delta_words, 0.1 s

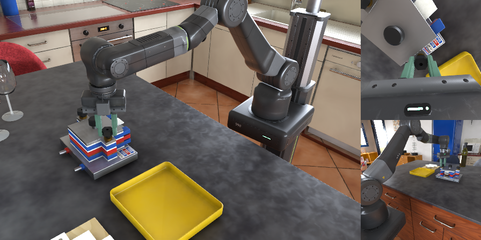R -188 507 737, 0 100 -1, 99 0 12, 28. Base. Camera 628, 2 53 85, 100 -4 0

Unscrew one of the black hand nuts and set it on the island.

R right 0 ccw 29 close 28 B500500500
